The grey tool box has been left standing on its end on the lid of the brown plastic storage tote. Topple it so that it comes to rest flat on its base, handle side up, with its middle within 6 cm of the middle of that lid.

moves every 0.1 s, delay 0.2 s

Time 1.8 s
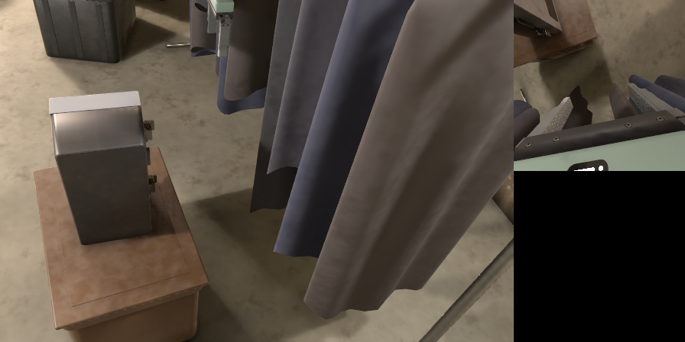C547 R494687545500600500470500595110e444599527

hold
B499497499
B498490497
B495480495
B493470492
B490461490
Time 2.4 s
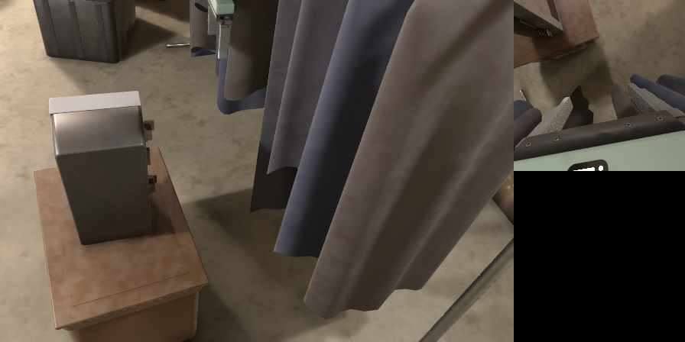C547 R495687541500600500471500596110e445599525

B488453488
B487446486
B486441484
B484438483
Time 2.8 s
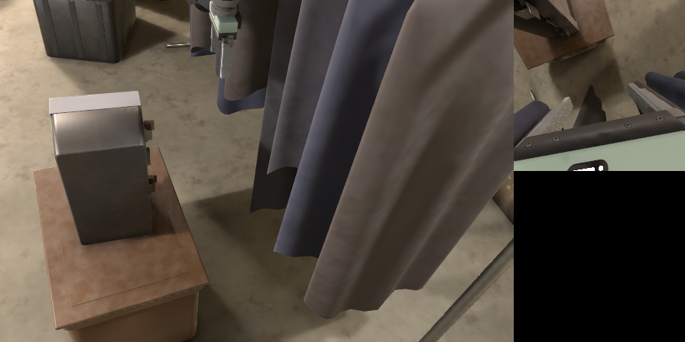C547 R498687517500600500474500597110e447599505

B483436483
B483435483
B484435483
B485438484
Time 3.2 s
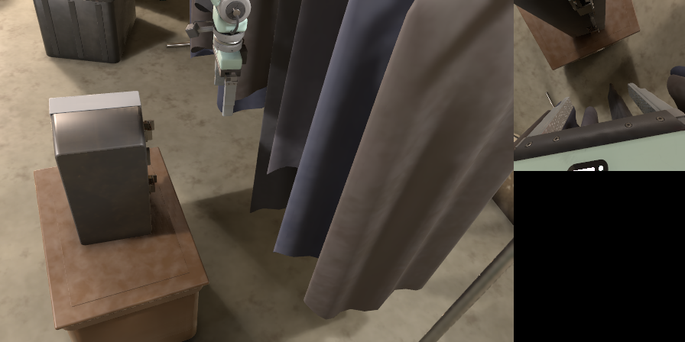C547 R502687479500600500479500598110e450599470

B486442485
B487447486
B488454487
B490462490
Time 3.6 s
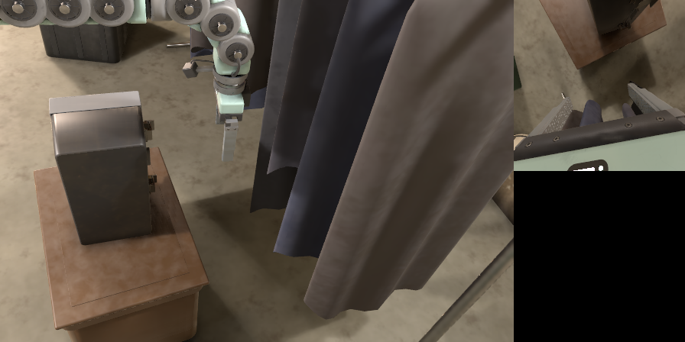C547 R504687446500600500483500599110e452599435

B493471492
B495480495
B498490497
hold
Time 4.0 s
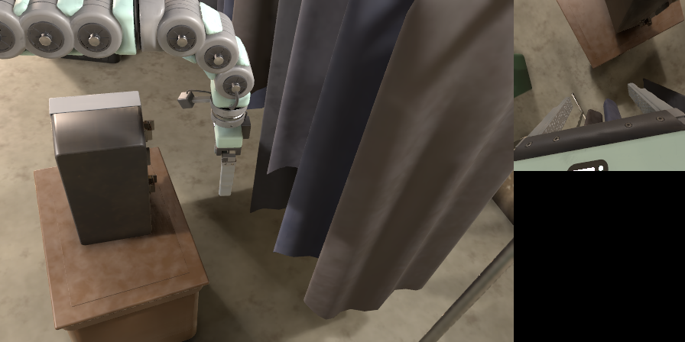C547 R504687420500600500487500599110e452599413

hold
hold
hold
R500500500
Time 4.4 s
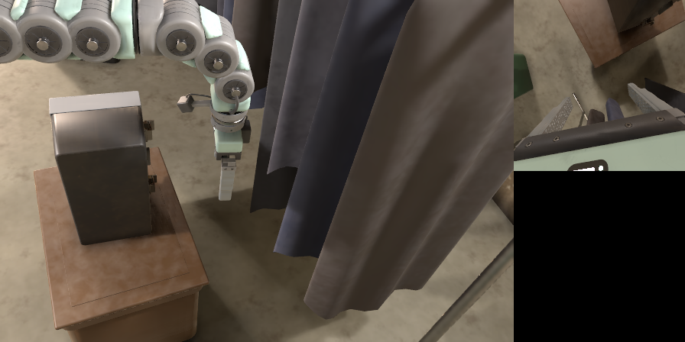C547 R504687419500600500487500599110e452599410

hold
Re499510499
Re498513498
Re498514497
Re499511496
Re499512495
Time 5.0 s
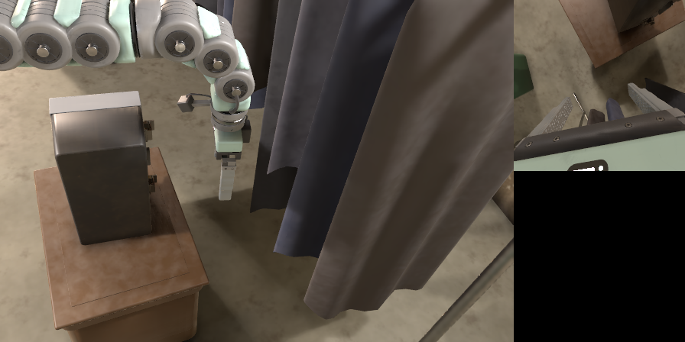C547 R504687418500600500487500599110e451602409

R496503502502501500500e494514495
R491504500505501499500e487519492
R485503500507502498500e479528483
R483502499508503496500e475534472
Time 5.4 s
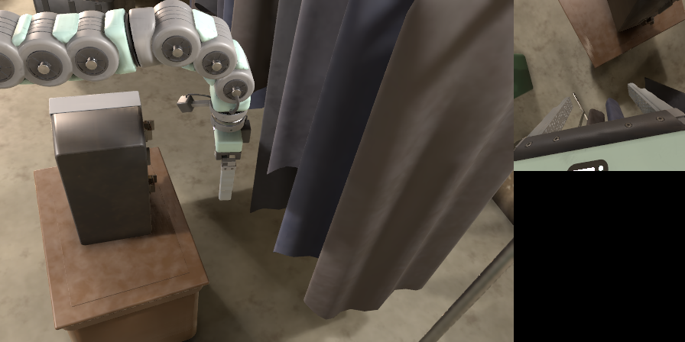C547 R504687419500600501487499599110e450608408

R480503500509502496500e474533462
R478503501511502496500
R477503501512503496500
R474504500513503496500
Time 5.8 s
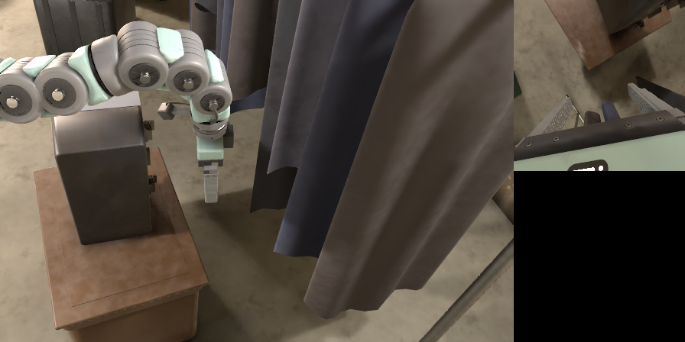C547 R497688418505599512490488599110e440620397

R470504501516503495500
R465505501518504494500
R461506502519504495500
R463505503520504495500
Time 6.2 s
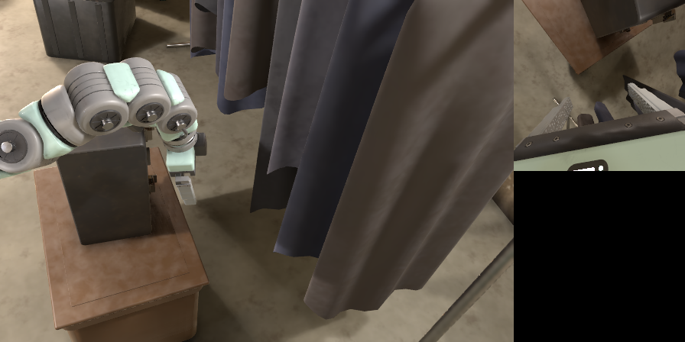C547 R487689419514595529493472596110e430632372

R466503502520505494500
R468503501520505494500e450525457
R470502502520504494500
R473501503520504494500
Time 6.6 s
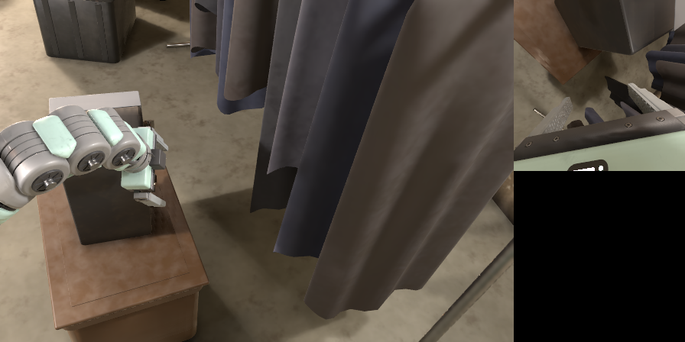C547 R471692419524583550494450586110e412643349

R476500504520505494500
R478500504520505493500
R476501504519505493500
R474502505518505493500
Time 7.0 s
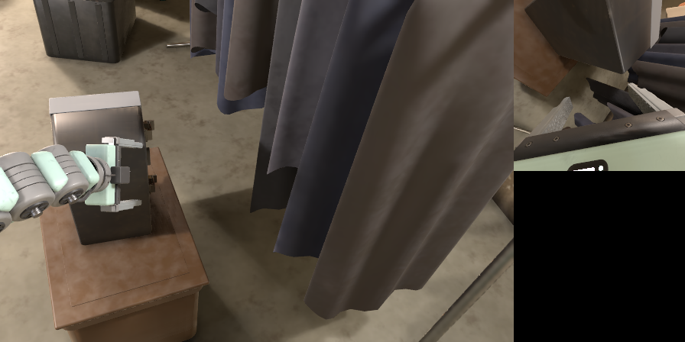C547 R458693421533565568494430571110e391654337

R471505511517505494500e445532507
R471507517516505494500e447532514
R479506516512504495500
R490504512508503497500
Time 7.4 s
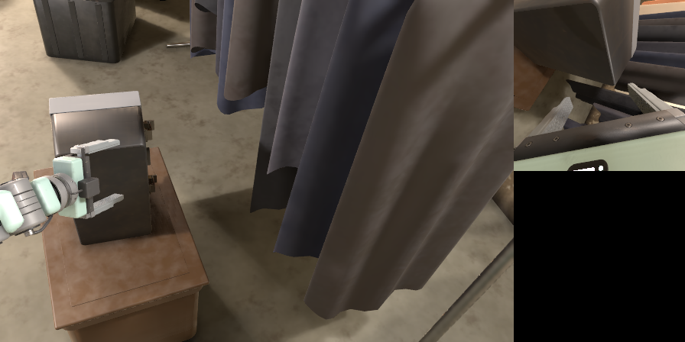C547 R447694424543543580490415551110e368667336

R498501506
hold
hold
hold
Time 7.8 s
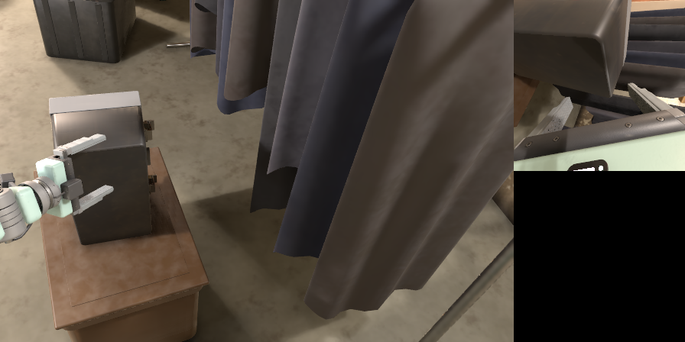C547 R440696430548530582488409540110e356675342

R498504507
R496508514
R494512520
R494514521
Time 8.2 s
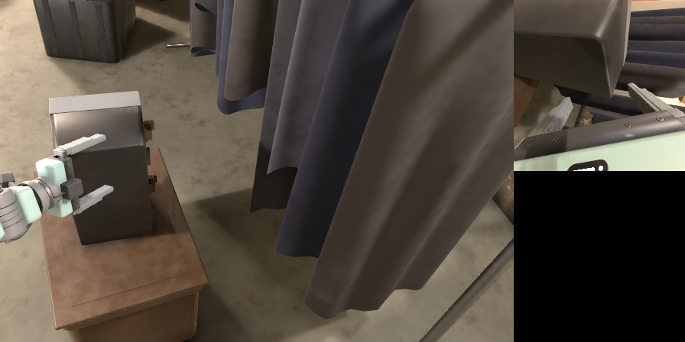C547 R440696430548530582488409541110e357676342

R495517516
R497518508501500500500
R501514495503500501500
R504511483505500502500
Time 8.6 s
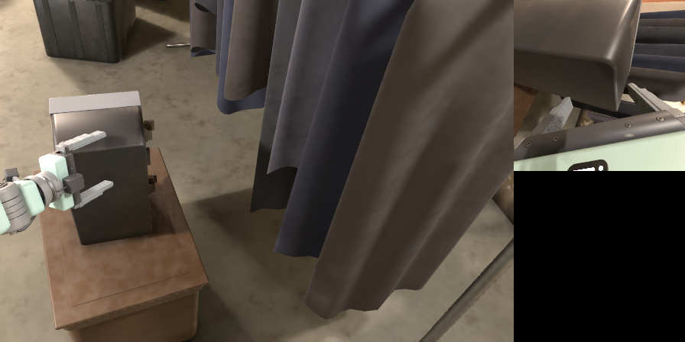C547 R438702438548530582488409540110e356679347

R508513469506501504500
R509514463508501505500
R511518457509501506500
R512520454510501506500e511510490
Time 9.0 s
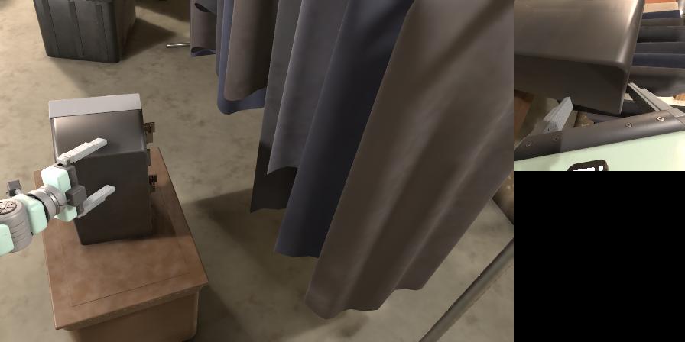C547 R440704434547521586489405529110e353685351

R513521451510501506500
R512521452508501506500
R512519453504501505500
R513517454500501504500
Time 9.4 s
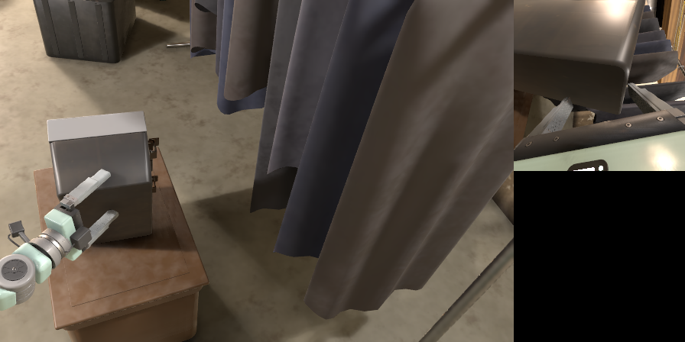C547 R445708416546505589494400508110e357690349

R515518455499500504500
R515521456500500504500
R514524464501501506500
R511526475502500508500
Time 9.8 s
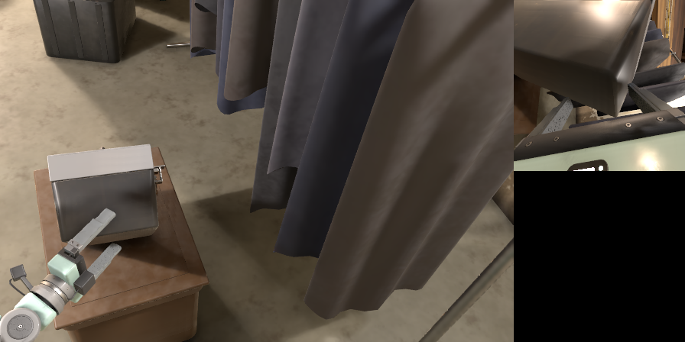C547 R450715396546501589500400502110e368690340

R504525498502499508500
R499524517502500508500
R490523536501500506500
R487520545501500504500
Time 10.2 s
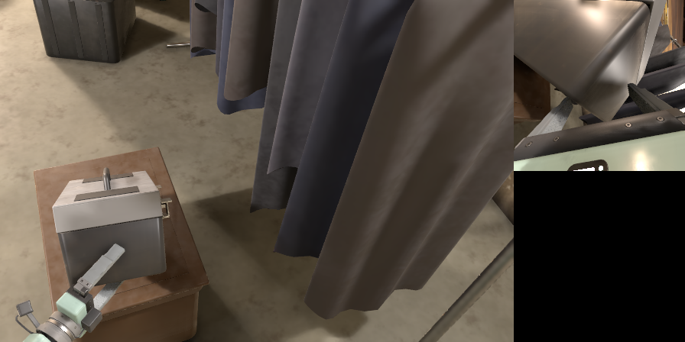C547 R455725385546501589509400497110e383687333

R488514547500500503500
R487511546
R490506537
R491504526
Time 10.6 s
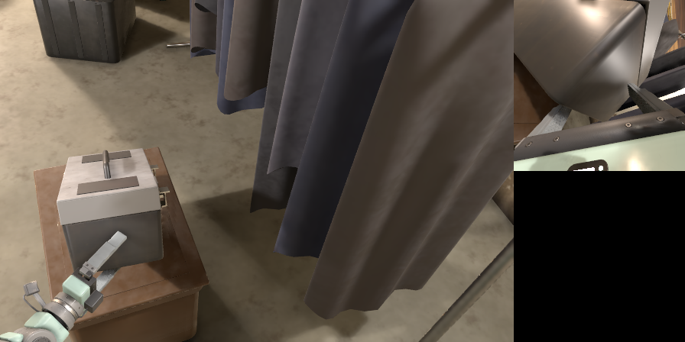C547 R451733402546502589515401494110e379692343

R497500512500500500500
R500499504
hold
hold
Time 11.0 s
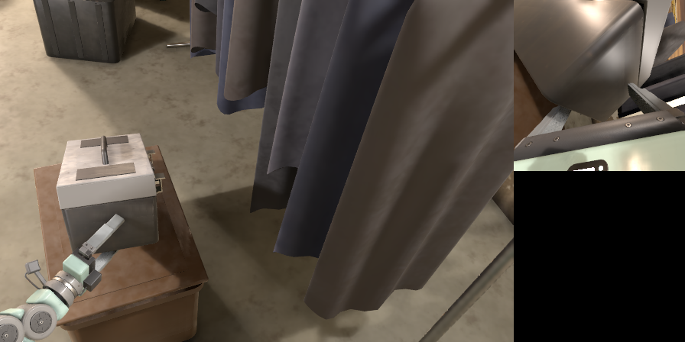C547 R447736413546503589516401495110e373695351

R500500501
R500505501e501506500
R500512502e500514501
R500519502e501520501
R501524501e504521500
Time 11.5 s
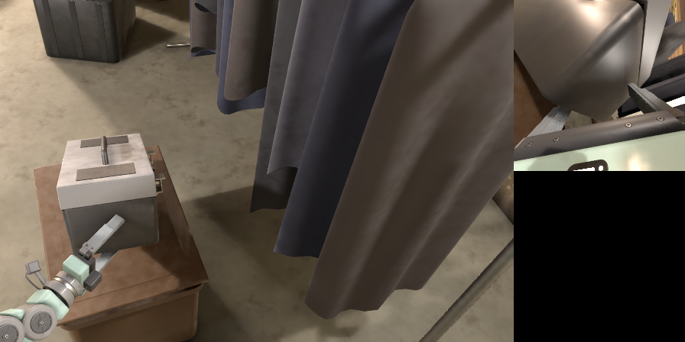C547 R447737412546503589516401495110e374696351

R501525501e506521500
R501524501e503522500
R500524502e501523501
R501522501e499524502
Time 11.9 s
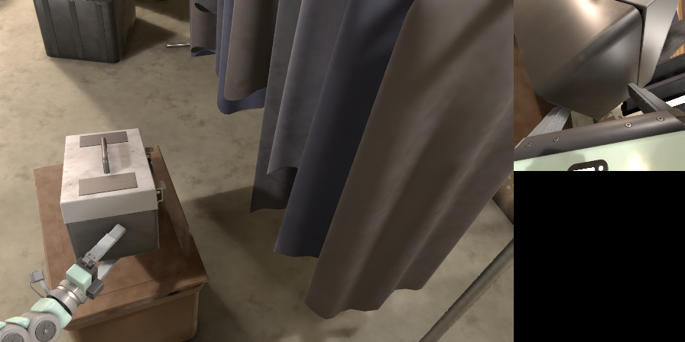C547 R447746413547502588516401494110e375704350

R500521502e497524502
R500522501e498524502
R501523501e498524502
R501522501e497524502
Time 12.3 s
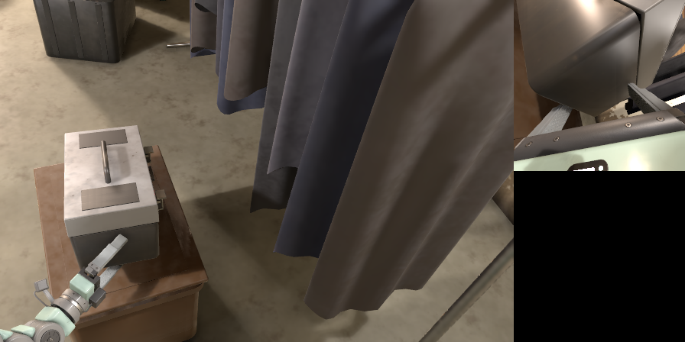C547 R447757413547502588516402493110e376714350

R500520501e495524502
R499517501e491524503
R500510501e491517503
Re495507501
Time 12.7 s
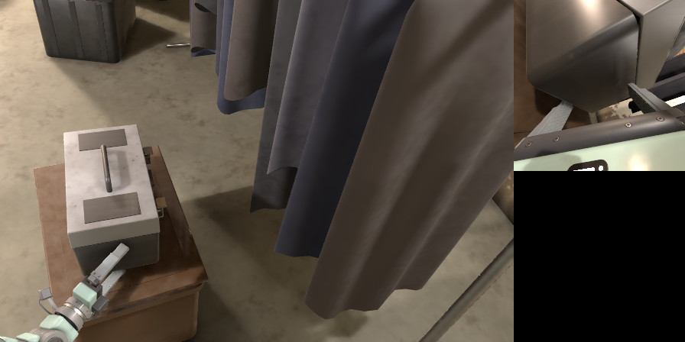C547 R447766413546501589516402493110e376724350

R501500500
hold
hold
R501500499497500499500
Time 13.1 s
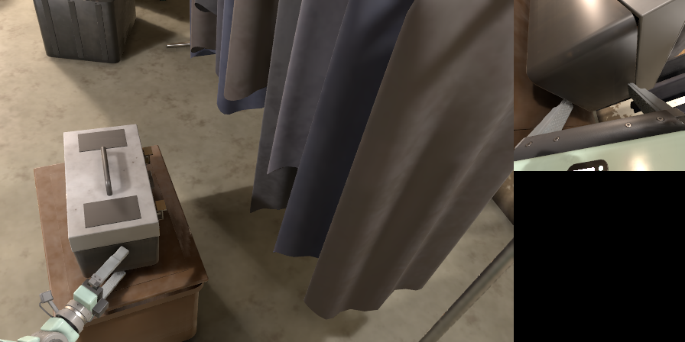C547 R447769413546502589516402494110e374729351

R502500497495500498500
R503499491491500497500
R505497483487500496500
R506491470485499496500
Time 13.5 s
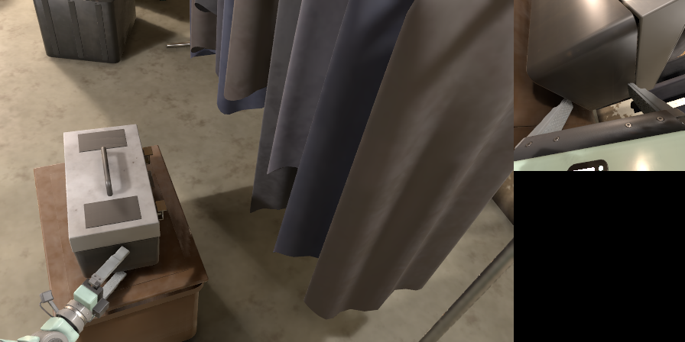C547 R448769413546504588515401497110e373728351

R508484460487500496500
R507479457491500497500
R502475460496500499500
R502473461497500499500
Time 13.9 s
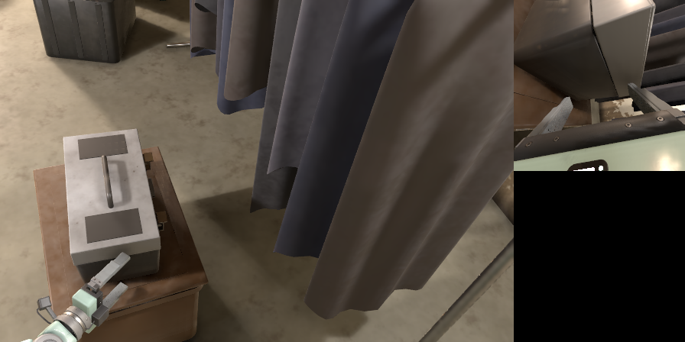C547 R450766404546516587510401512110e368725344

R502475465
R501482474499500500500
R501489483
R500495493
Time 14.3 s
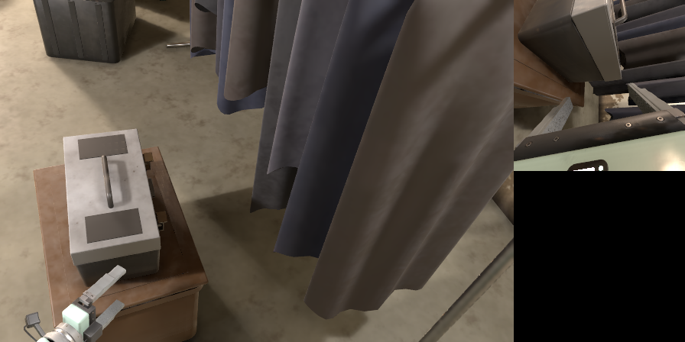C547 R452754386547522586508402520110e366719334

hold
hold
hold
hold
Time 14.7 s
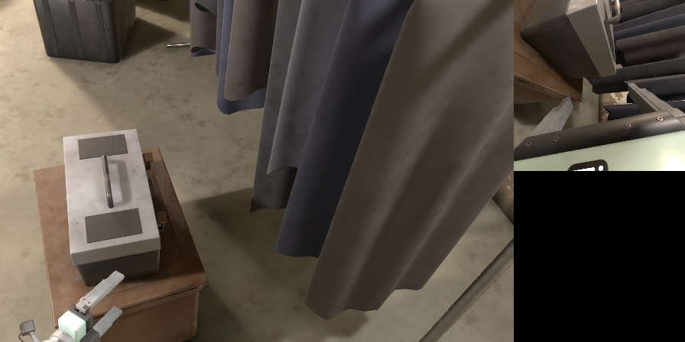C547 R452751381547522586508403521110e366717331

hold
hold
hold
hold
